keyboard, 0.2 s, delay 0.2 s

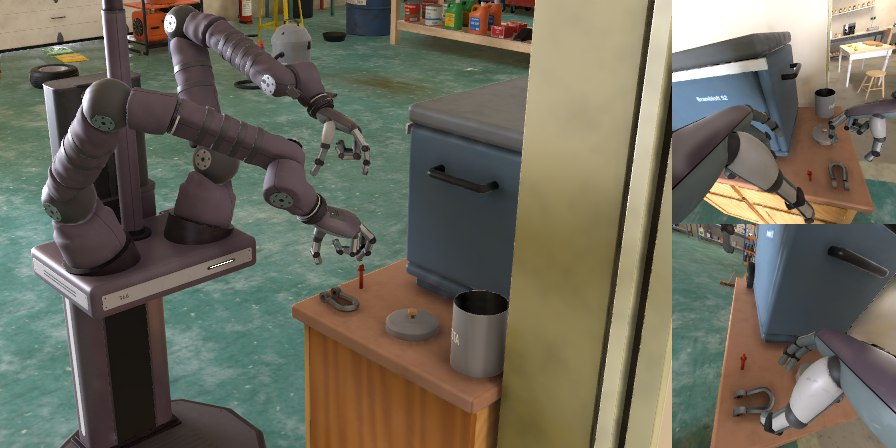R 8 781 1725, 2 95 32, 98 -8 20, 71, tips 15 -1 140, 24 85 141, 6 85 141, -9 32 70, -22 32 63. L 10 653 1916, -2 88 -47, -94 14 31, 73, tips 15 19 139, 15 -102 141, 7 -35 80, -9 -32 70, -22 -32 63. Camera 912, 0 38 93, 100 0 0

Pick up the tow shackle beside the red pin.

R> f1 L> x21 index 0 7 0
